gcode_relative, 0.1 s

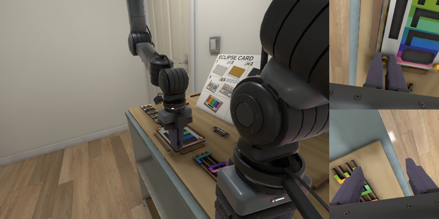R -150 -384 72, 0 0 -100, -92 39 0, 74. L -55 -92 43, 0 0 -100, 98 -17 0, 11. Base. Camera -324 -443 348, 51 77 -38, 81 -58 -8

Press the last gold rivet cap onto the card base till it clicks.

T2 G91 G1 X-0.2 Y0.0 Z-2.0 A0.0 B0.0 C0.0 S0.3
